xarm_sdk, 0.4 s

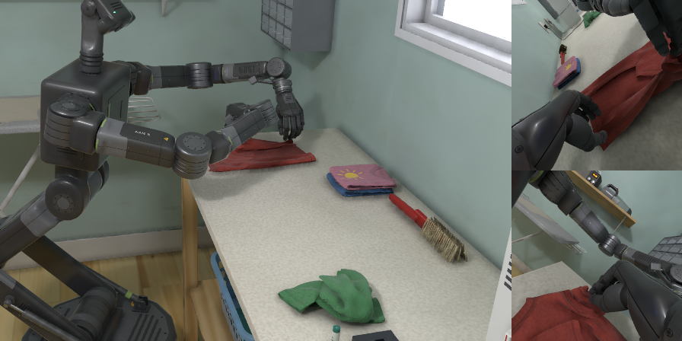R 406 207 949, -31 44 -85, -49 69 53, 0, tips 14 38 125, 20 51 126, 4 50 126, -13 47 122, -28 49 109. L 578 312 909, 0 2 -100, -46 89 2, 30, tips 15 -24 124, 21 -69 125, 4 -70 125, -13 -70 122, -27 -72 110. Base. Camera 677 -1661 1638, -9 91 -40, 99 11 3
right.set_servo_cartesian([405.9, 207.5, 949.5, 147.8, 0.0, -144.7])
right.set_gripper_position(0)
right.move_thumb(14.3, 38.3, 125.1)
right.move_index(20.3, 51.0, 125.8)
right.move_middle(4.2, 50.1, 125.9)
right.move_ring(-12.9, 46.8, 122.0)
right.move_little(-28.1, 49.0, 109.1)
left.set_servo_cartesian([577.6, 311.7, 908.9, 178.9, 0.4, -152.5])
left.set_gripper_position(267)
left.move_thumb(14.9, -24.3, 124.4)
left.move_index(21.3, -69.4, 125.4)
left.move_middle(3.8, -69.7, 125.4)
left.move_ring(-12.8, -70.2, 121.6)
left.move_little(-27.3, -72.0, 109.7)
base.move(0.0, 0.0, 0.0)

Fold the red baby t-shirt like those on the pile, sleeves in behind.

right.set_servo_cartesian([405.6, 207.5, 949.4, 147.8, 0.0, -144.7])
right.move_thumb(16.8, 58.7, 117.9)
right.move_index(19.5, 38.7, 121.4)
right.move_middle(4.4, 44.7, 123.1)
right.move_ring(-12.8, 46.7, 122.0)
right.move_little(-28.0, 49.0, 109.1)
left.set_servo_cartesian([573.2, 319.7, 928.9, 183.9, 0.0, -152.5])
left.set_gripper_position(397)
left.move_thumb(15.0, -16.9, 124.3)
left.move_index(21.2, -76.7, 125.3)
left.move_middle(3.8, -76.9, 125.4)
left.move_ring(-12.8, -76.2, 121.5)
left.move_little(-27.2, -79.0, 109.6)
base.move(-0.1, -0.1, 0.0)
